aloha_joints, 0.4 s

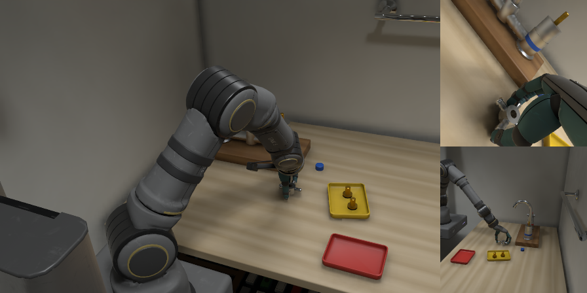R joints 44 32 28 113 40 7 -71, 515 -97 21, 0 0 -100, 99 15 0, 45, tips 13 11 105, 18 61 105, 3 75 106. Torso joints 462. Base. Camera -385 -404 763, 74 40 -54, 43 -90 -8
[0.771, 0.566, 0.487, 1.976, 0.695, 0.121, -1.246, 0.56, 0.013, 0.011, 0.105, 0.018, 0.061, 0.105, 0.003, 0.075, 0.106, 0.462, 0.000, 0.000, 0.000]

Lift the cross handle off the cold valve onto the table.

[0.790, 0.591, 0.506, 1.975, 0.694, 0.102, -1.263, 0.38, 0.011, 0.021, 0.104, 0.018, 0.061, 0.105, 0.004, 0.065, 0.104, 0.462, 0.000, 0.000, 0.000]
